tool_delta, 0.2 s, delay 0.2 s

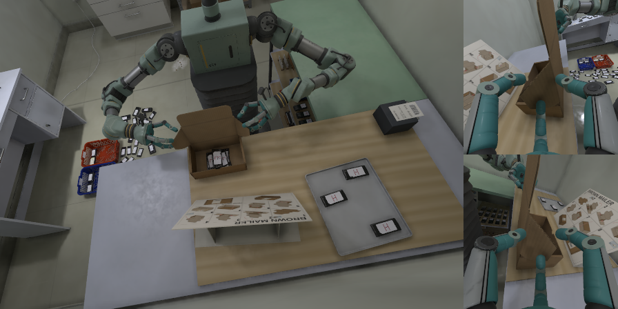R -344 747 440, 96 25 -12, -17 19 -97, 56, tips 0 -36 147, 31 18 147, -31 18 147. L -44 748 490, -88 24 -41, -46 -19 87, 56, tips 0 36 147, 31 -18 146, -31 -18 147. Base. Camera 1785, -12 90 42, 99 13 0

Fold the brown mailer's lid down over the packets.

R505490535501500500501t500500500i500500500m500500500 L505506532500500500501t500500500i500500500m500499500 B500500500
